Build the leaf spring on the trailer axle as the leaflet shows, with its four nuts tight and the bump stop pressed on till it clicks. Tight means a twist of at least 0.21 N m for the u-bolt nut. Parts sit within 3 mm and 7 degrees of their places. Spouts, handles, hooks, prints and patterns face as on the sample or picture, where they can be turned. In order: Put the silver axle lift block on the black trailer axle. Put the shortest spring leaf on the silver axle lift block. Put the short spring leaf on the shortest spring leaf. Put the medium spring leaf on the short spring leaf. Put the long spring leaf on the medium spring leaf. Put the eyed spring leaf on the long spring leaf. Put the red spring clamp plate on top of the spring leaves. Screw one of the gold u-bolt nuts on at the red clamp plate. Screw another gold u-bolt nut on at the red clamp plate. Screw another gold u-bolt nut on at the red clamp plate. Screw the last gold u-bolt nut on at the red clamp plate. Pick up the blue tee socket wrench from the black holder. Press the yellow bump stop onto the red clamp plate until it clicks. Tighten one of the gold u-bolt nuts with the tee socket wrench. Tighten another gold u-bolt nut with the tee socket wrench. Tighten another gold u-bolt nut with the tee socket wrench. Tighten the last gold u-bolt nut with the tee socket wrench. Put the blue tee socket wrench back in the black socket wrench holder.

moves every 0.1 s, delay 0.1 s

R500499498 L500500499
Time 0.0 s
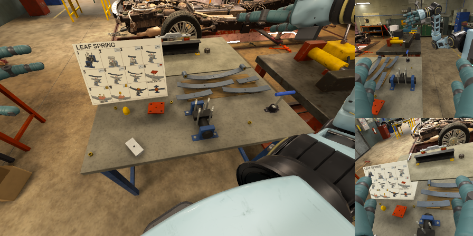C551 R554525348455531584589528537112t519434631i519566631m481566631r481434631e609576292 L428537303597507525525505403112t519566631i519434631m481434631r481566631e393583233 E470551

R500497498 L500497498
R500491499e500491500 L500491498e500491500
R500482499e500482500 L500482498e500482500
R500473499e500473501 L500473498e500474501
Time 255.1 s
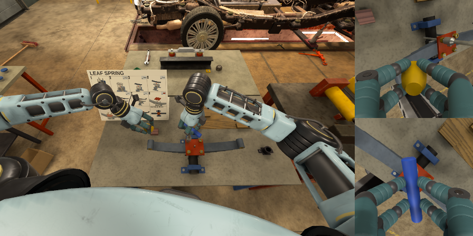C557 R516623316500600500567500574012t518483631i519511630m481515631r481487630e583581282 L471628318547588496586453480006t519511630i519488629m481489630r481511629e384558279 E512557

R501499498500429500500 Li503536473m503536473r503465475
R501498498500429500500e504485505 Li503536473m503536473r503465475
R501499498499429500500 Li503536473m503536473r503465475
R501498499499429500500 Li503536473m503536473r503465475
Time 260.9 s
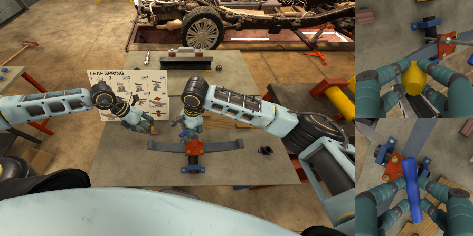C557 R515627316500600500454500589012t518483631i519511630m481515631r481488630e584576284 L471628318547588496586453480006t519511630i519488629m481489630r481511629e384558279 E512557

R501499498500534501500 Li504536473m504536474r504465475
R501499499500534500500 Li504536473m504536474r504465475
R501499499500534500500 Li504536473m504536473r504465475
R501499499500534500500 Li504536473m504536473r504465475
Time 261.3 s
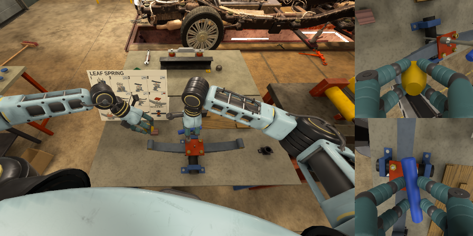C557 R515627316500600500492500600012t518483631i519511630m481515631r481488630e584578283 L470628318547588496586453480006t519511630i519488629m481489630r481511629e384558279 E512557

R501499498500535500500 Li504536473m504536474r504465475
R501499498500535500500i501466477m501457467r501533478e499505498 Li504536473m504536474r504465475
R501499498500534500500 Li504536473m504536474r504465475
R501499499501534500500 Li504536473m504536474r504465475
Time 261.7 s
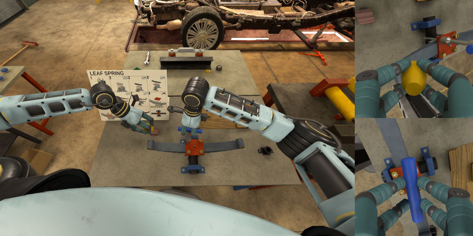C557 R515627316500600500530500595012t518483631i519511630m481515631r481488630e583581282 L471628318547588496586453480006t519511630i519488629m481489630r481511629e384558279 E512557

R501499499501534500500 Li504536473m504536474r504465475
R501499498500535501500 Li504536473m504536474r504465475
R501499498500533501500 Li504536473m504536474r504465475
R501499499500527500500 Li504536473m504536474r504465475
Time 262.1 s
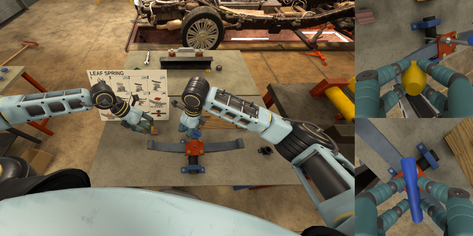C557 R515627316500600500564500577012t518483631i519511630m481515631r481488630e582583281 L471628318547588496586453480006t519511630i519488629m481489630r481511629e384558279 E512557

R501499498500520500500 Li504536473m504536474r504465475
R500499498500515500500 Li504536473m504536474r504465475
R500499498500513500500 Li504536473m504536474r504465475
R501499498500513500500 Li504536473m504536474r504465475
